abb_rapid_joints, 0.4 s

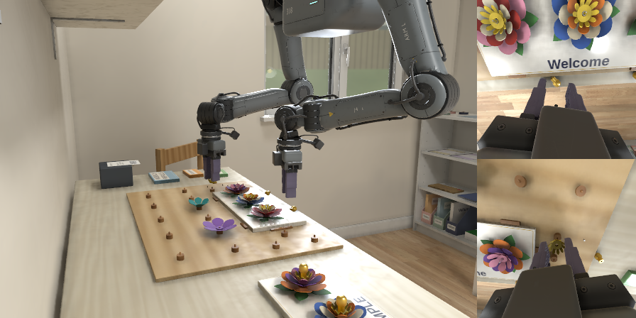R joints -20 3 1 106 -42 -85 24, 294 -214 62, 0 0 -100, 32 -95 0, 29. L joints -14 23 -62 111 13 -84 37, 143 41 63, 0 0 -100, -26 -97 0, 36. Torso joints 715. Base. Camera 657 1015 381, -34 -92 -20, -94 35 -1
T_ROB_R: MoveAbsJ [-19.7,3.4,0.7,105.8,-42.1,-84.5,23.9], vmax, fine, tool0;
T_ROB_R: g_MoveTo 28.6;
T_ROB_L: MoveAbsJ [-13.7,23.5,-62.3,110.9,12.9,-83.6,37.0], vmax, fine, tool0;
T_ROB_L: g_MoveTo 35.6;
Set_torso [714.5];
Set_base [0.0,0.0,0.0];

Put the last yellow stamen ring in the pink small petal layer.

T_ROB_R: MoveAbsJ [-22.2,4.6,-8.0,111.1,-39.5,-87.9,30.1], vmax, fine, tool0;
T_ROB_R: g_MoveTo 28.2;
Set_base [0.0,0.1,0.0];
